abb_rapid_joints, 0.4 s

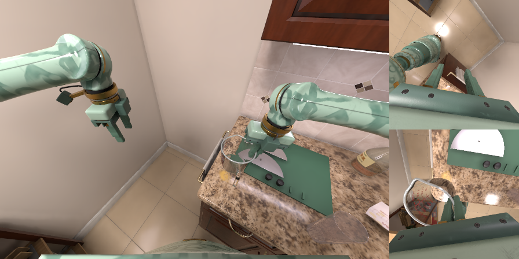R joints 89 55 -86 126 123 -105 -64, 362 -196 229, 2 10 -100, -20 -97 -10, 4. L joints 102 52 -88 115 139 -118 13, 400 225 297, 0 0 -100, 100 -2 0, 50. Torso joints 464. Base. Head 0 45. Camera 112 0 594, 71 0 -71, 0 -100 0
T_ROB_R: MoveAbsJ [88.9,54.9,-85.6,126.4,123.1,-105.0,-63.8], vmax, fine, tool0;
T_ROB_R: g_MoveTo 3.7;
T_ROB_L: MoveAbsJ [101.9,51.8,-88.2,115.3,139.2,-118.3,13.0], vmax, fine, tool0;
T_ROB_L: g_MoveTo 50.0;
Set_torso [464.2];
Set_base [0.0,0.0,0.0];
Set_head [0.1,44.9];

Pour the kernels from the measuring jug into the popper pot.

T_ROB_R: MoveAbsJ [73.4,51.3,-81.8,121.4,113.4,-104.3,-111.5], vmax, fine, tool0;
T_ROB_R: g_MoveTo 0.0;
T_ROB_L: MoveAbsJ [101.9,51.9,-88.2,115.3,139.2,-118.3,13.0], vmax, fine, tool0;
